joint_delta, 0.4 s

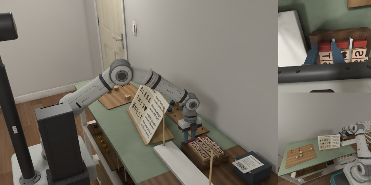R joints 107 51 75 0 53 -105, -134 -626 62, -1 0 -100, -3 -100 0, 29. Torso joints 546. Base. Camera -1149 73 978, 82 -35 -46, -42 -91 -5

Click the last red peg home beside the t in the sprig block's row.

R500501500499497501515 B500500500
